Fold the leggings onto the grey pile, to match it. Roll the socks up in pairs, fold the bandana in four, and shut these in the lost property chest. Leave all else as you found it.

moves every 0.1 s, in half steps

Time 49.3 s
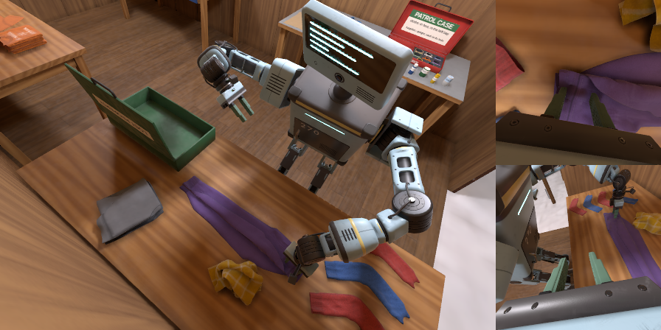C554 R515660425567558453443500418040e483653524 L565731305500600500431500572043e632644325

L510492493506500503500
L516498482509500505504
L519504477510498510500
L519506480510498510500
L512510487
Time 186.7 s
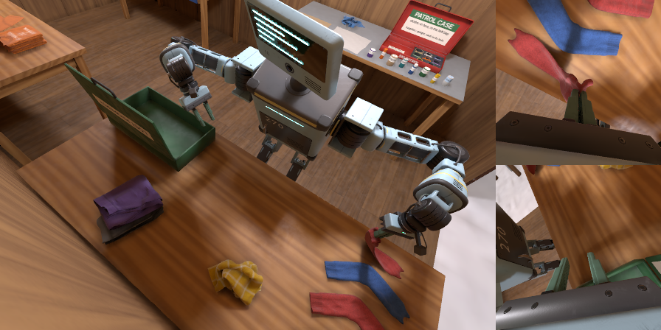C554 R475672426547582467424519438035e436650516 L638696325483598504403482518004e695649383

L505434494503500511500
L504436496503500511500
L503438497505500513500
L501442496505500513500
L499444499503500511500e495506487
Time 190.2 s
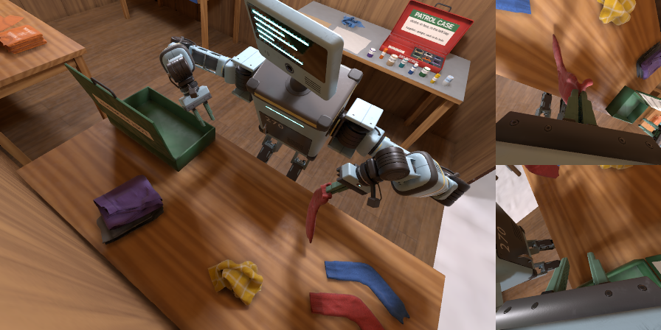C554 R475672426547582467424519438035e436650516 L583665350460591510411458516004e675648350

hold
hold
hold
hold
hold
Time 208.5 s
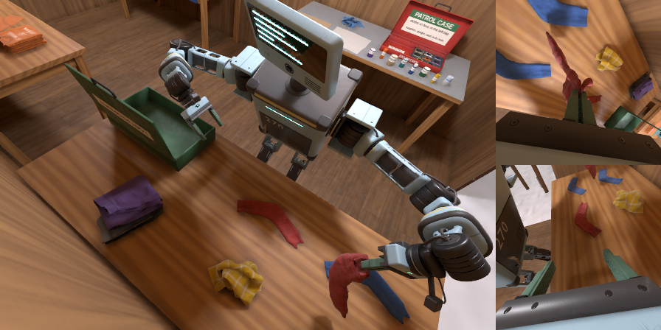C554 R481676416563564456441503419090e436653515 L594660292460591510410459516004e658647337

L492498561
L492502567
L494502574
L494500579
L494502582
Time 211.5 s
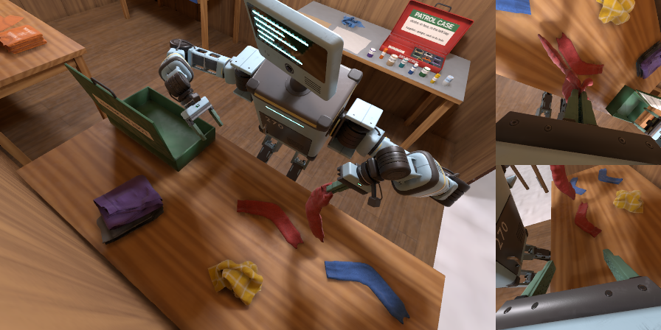C554 R481676416563564456441503420090e436653515 L583664350460591510411458517004e674648350

hold
hold
hold
hold
hold
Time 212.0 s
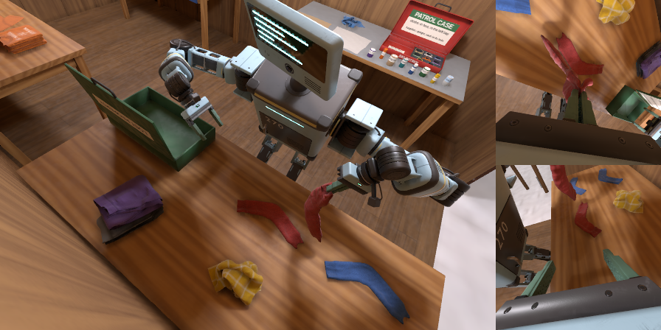C554 R481676416563564456441503419090e436653515 L583664350460591510411458517004e674648350

hold
hold
hold
hold
hold
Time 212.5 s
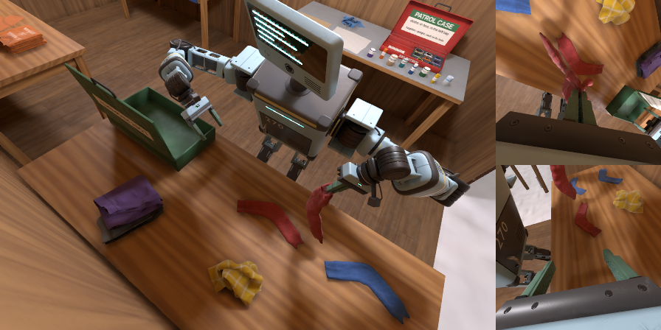C554 R481676416563564456441503419090e436653515 L583664350460591510411458517004e674648350

L499500499500510500500
L499500499501520501500
L497502497501524501500
L497504497499526501500
L499504499499526501500
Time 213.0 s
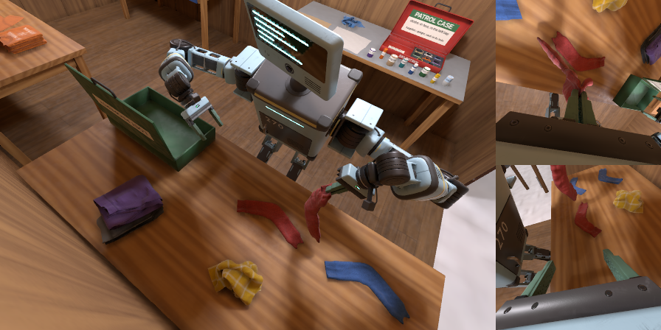C554 R481676416563564456441503420090e436653515 L583664349462591518416458534004e673649348

L499504499500526500500e493496490
L499506499500526500500
L497506497500524500500
L496512499500518500500
L493516499499510499500
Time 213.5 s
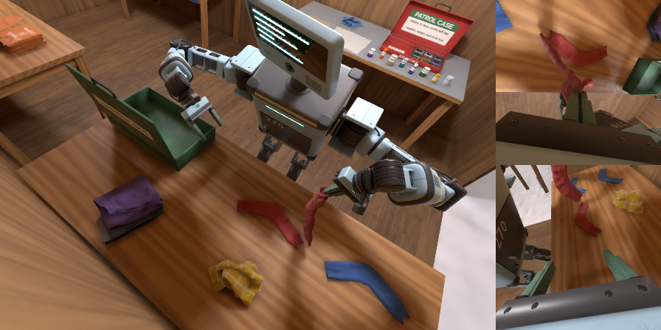C554 R481676416563564456441503420090e436652515 L582666349466591525424458550004e670649346

L490524502499508499500
L487526505499506499500
L490518502
L496506502500502500500
L500500500
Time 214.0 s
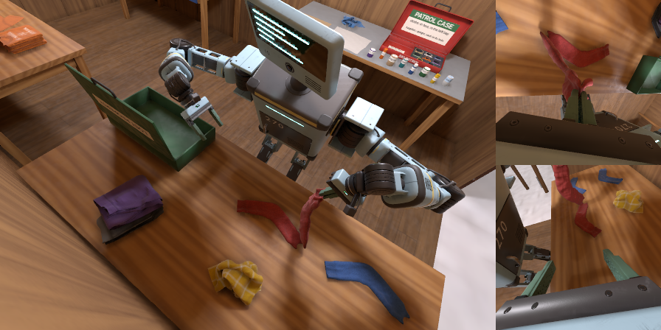C554 R481676416563564456441503419090e436652515 L580671350468591526426459553004e668650344

hold
hold
hold
hold
hold
hold
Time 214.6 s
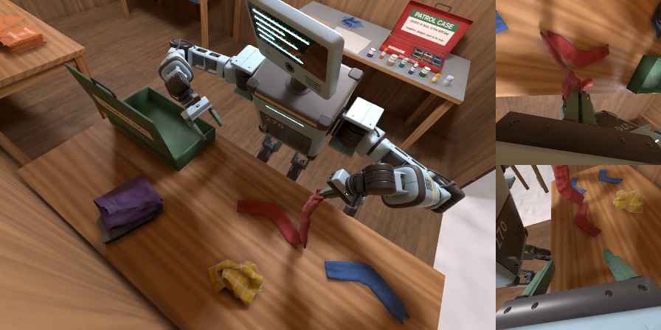C554 R481676416563564456441503419090e436652515 L580671349468591526426459553004e668650344

L480518503497494497500
L461538507496486493500
L451546509494484492500e459504470
L454546509493484493500
L455546510493486493500
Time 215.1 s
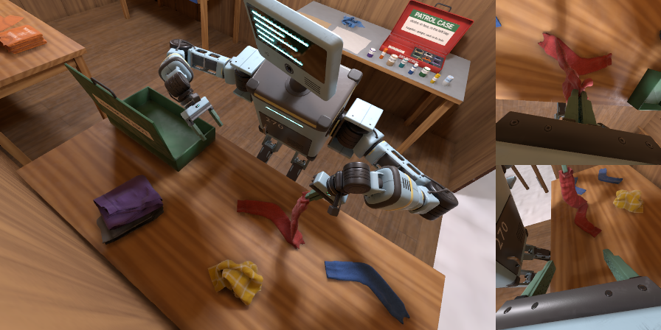C554 R481676416563564456441503419090e436653515 L570681351471594518417466545004e661651339

L455546513494486492500
L455548513494488489500
L457548514494488489500
L457550514495488490500
L457550514495488490500
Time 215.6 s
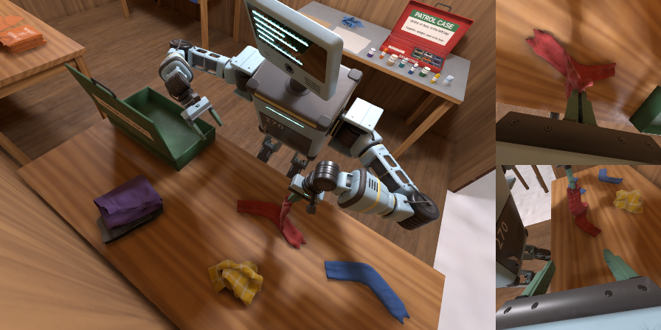C554 R481676416563564456441503419090e436653515 L558694355479597511410476536004e645655331

L458550513495488490500
L458548513494488489500
L457548514494488489500e429512485
L458544513494488492500
L475526507
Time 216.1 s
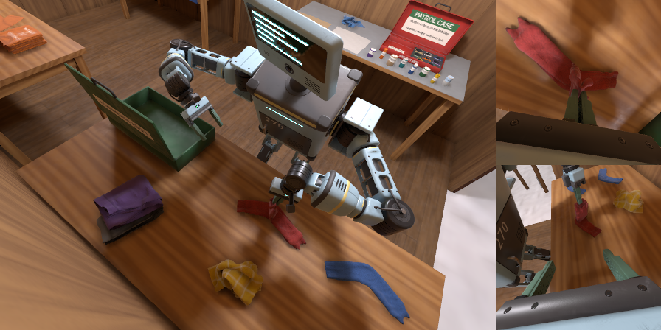C554 R481676416563564456441503420090e436653515 L546706358487599505405486527004e626659326

L492510503499498499500
hold
hold
hold
L483518506500498497500
L466538512498496493500
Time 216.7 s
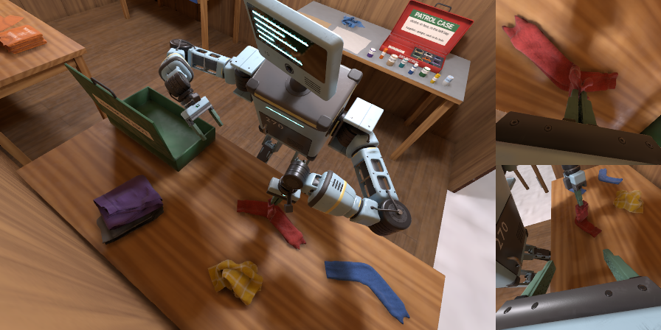C554 R481676416563564456441503419090e436653515 L545708358487599504404487526004e622661326

L457548514498496490500
L455546513498496493500
L455544513497496494500
L457546514497494494500
L457546514498494493500
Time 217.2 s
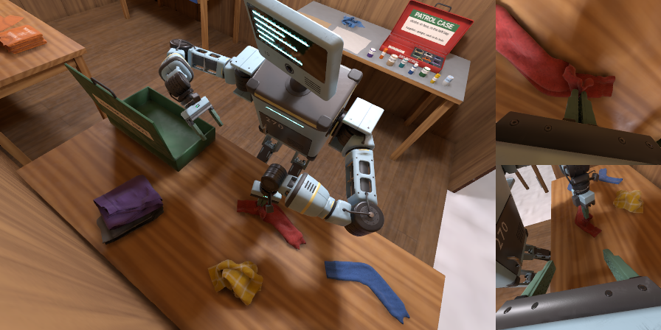C554 R481676416563564456441503420090e436653515 L533720362494600502403494523004e605667327

L457544514498496493500
L457544511497496494500
L459540511497496494500
L475524507498496496500e465504511
L492508503
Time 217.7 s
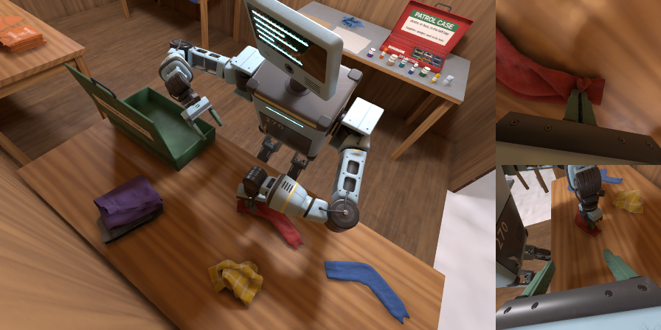C554 R481676416563564456441503419090e436653515 L523731365501600500402500519004e592672331

L500500500
hold
hold
L497506500500500500510
L497510500500502500508
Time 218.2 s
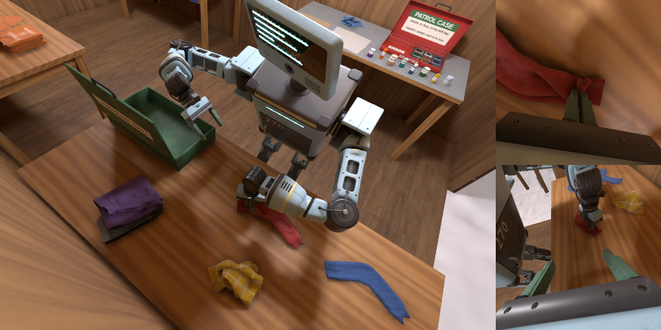C554 R481676416563564456441503419090e436653515 L522731365500600500402500518010e592672331

L496510502
L493508502499500501511
L490504502
L489502503500500500520
L487500502
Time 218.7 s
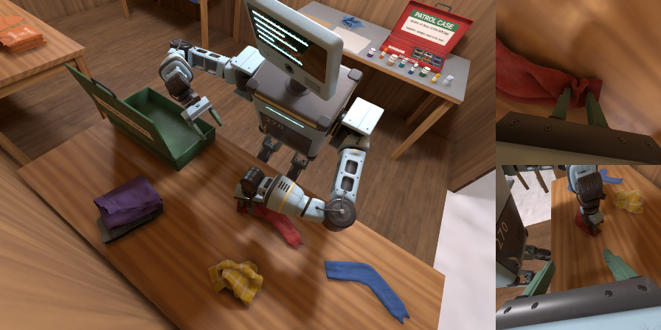C554 R481676416563564456441503420090e436653515 L520733365500600500402500519032e590673332

L487500502500500500510
L487500502
L490498502
L496492502
L500484500
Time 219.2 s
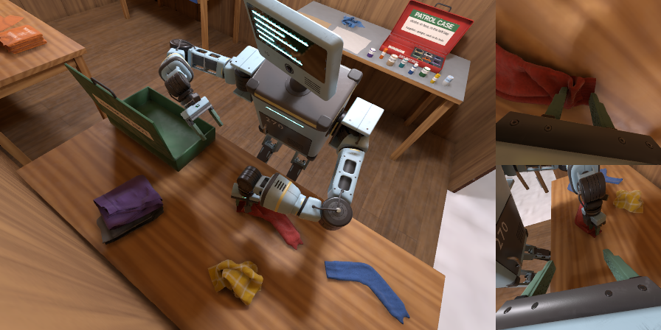C554 R481676416563564456441503420090e436653515 L518732366500600500402500519042e587673333

L500472500
L500462500
L500452500
L504448498500502500503
L525450488500508500503
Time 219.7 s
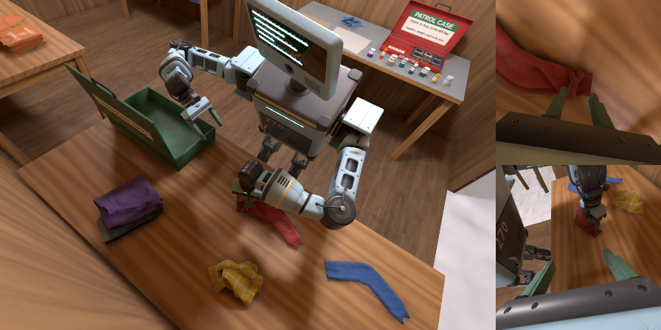C554 R481676416563564456441503419090e436653515 L518722366500600500402500520044e588668332

L547456479500514500500
L560460474500516500500
L560462474501518499500
L557468474501518499500
L554470474500518500504
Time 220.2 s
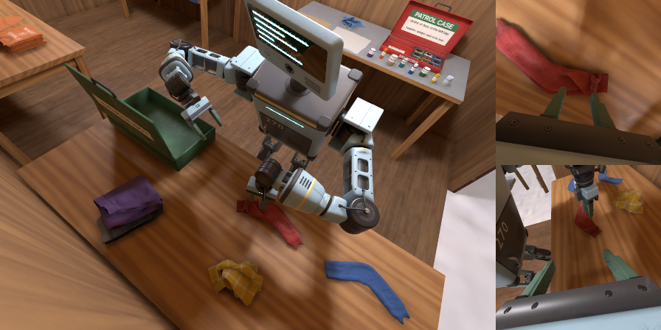C554 R481676416563564456441503419090e436653515 L533711359500600500406500534045e603662327

L553476473500518500500
L553480470499518499500e561480494
L550486470500518497500
L547492470501516499500
L546498469500518500500
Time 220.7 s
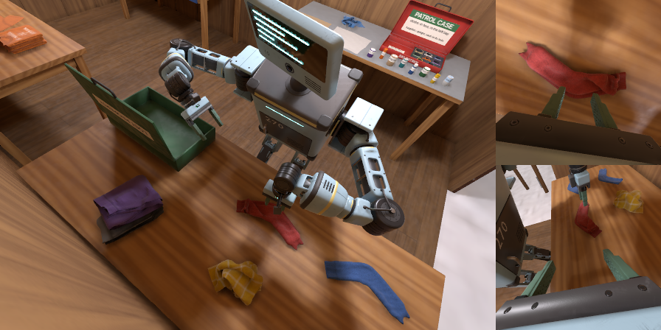C554 R481676416563564456441503420090e436653515 L546706352500600500413500549049e619658326

L546500469500520500503
L544502467500520500500
L543502469500518500504
L543504469500518500500
L540506469501520499500
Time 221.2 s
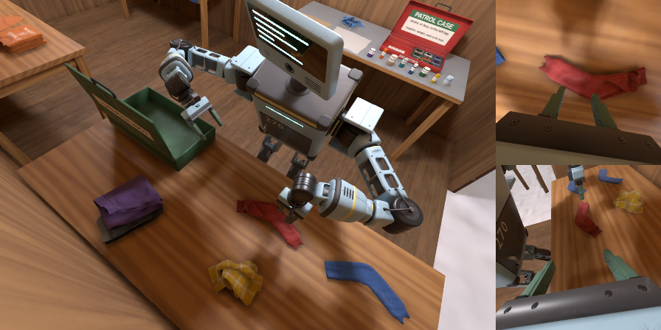C554 R481676416563564456441503420090e436653515 L558707344499600500423500564049e634658328

L539510468501520499500
L539512468500518500500
L537516466500518500500
L536518468500520500500
L534522466500520500500
